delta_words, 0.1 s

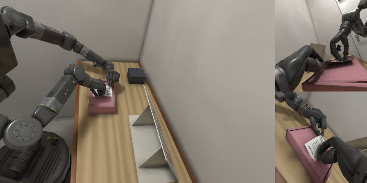R -117 617 643, 7 100 5, 82 -9 57, 5, tips 15 37 125, 24 57 125, 6 57 126, -10 40 66, -21 40 60. L -56 608 722, 12 46 -88, -39 84 39, 0, tips 15 -40 124, 17 -50 125, 6 -45 63, -10 -43 56, -22 -42 50. Base. Camera 716, 12 65 75, 98 -19 0

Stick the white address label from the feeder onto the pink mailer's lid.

R left 2 up 3 away 6 tipaway 0 open 1t500499500m500500500r500500500l500500500 L right 0t502492498i502511496m500500500r500500500l500500500 B500500500
